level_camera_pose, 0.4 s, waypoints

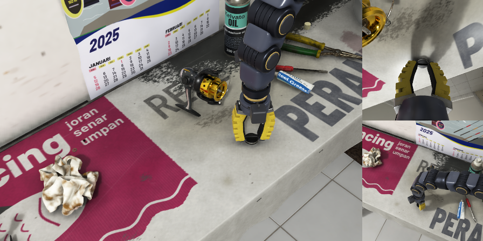R 95 539 486, 1 100 0, 100 -1 2, 22. Camera 564, -4 72 69, 100 6 0
R524635371501600500600499502022

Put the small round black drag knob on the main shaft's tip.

R524632372497600505598502519019
